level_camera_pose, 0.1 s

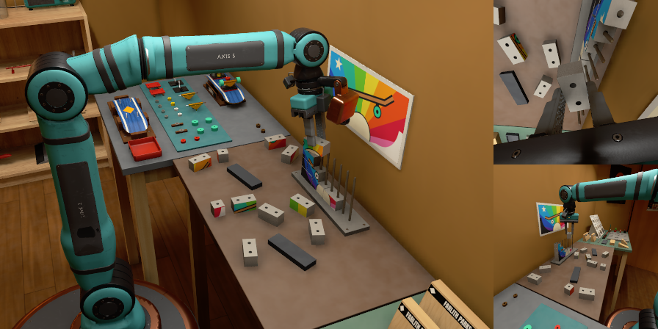R 169 614 1094, 15 98 -14, 68 0 73, 29. Camera 801, 0 53 85, 100 0 0
R542653523515598486568500573029

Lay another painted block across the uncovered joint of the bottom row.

R549653523510598482587500549000
